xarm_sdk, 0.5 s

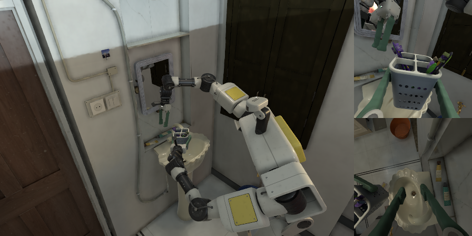R 655 -468 1154, 13 21 -97, 67 -74 -7, 43. L 515 -338 1123, -11 -99 -9, -99 11 4, 105. Camera 442 849 2024, 7 -85 -53, -100 -5 -5
right.set_servo_cartesian([655.2, -468.4, 1154.5, -175.9, -13.9, 41.5])
right.set_gripper_position(294)
left.set_servo_cartesian([515.4, -337.6, 1123.5, 157.6, -84.1, -73.9])
left.set_gripper_position(721)

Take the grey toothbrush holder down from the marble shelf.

right.set_servo_cartesian([722.5, -483.6, 1091.8, -186.6, -13.7, 40.1])
right.set_gripper_position(274)
left.set_servo_cartesian([525.8, -341.4, 1087.4, 159.4, -83.6, -73.9])
left.set_gripper_position(655)
